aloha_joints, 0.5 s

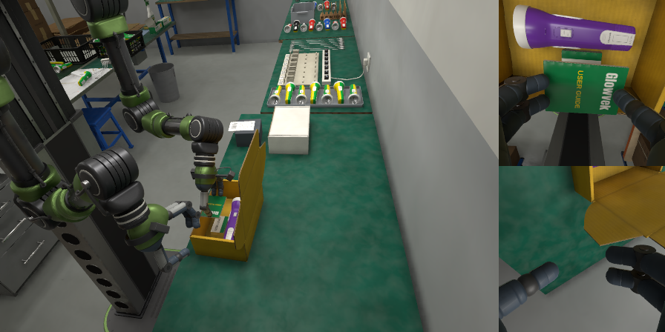R joints 15 -12 140 -10 -107 -90, 418 -257 270, 44 40 -80, 9 87 49, 43, tips 0 -30 129, 12 30 131, -12 30 130. L joints -30 -6 111 34 -85 120, 371 -12 126, 0 2 -100, -4 -100 -2, 65, tips 0 41 145, 12 -40 142, -12 -40 143. Torso joints 718. Base. Camera 669 -631 796, -20 75 -63, 98 17 -11
[-0.518, -0.109, 1.931, 0.594, -1.490, 2.098, 0.51, 0.000, 0.041, 0.145, 0.012, -0.040, 0.142, -0.012, -0.040, 0.143, 0.256, -0.213, 2.440, -0.179, -1.871, -1.577, 0.34, 0.000, -0.030, 0.129, 0.012, 0.030, 0.131, -0.012, 0.030, 0.130, 0.718, 0.000, 0.000, 0.000]

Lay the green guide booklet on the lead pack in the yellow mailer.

[-0.513, -0.119, 1.814, 0.609, -1.394, 2.014, 0.39, 0.000, 0.032, 0.144, 0.012, -0.032, 0.141, -0.012, -0.033, 0.141, 0.256, -0.212, 2.439, -0.179, -1.872, -1.577, 0.34, 0.000, -0.030, 0.129, 0.012, 0.029, 0.131, -0.012, 0.029, 0.130, 0.718, 0.000, 0.000, 0.000]
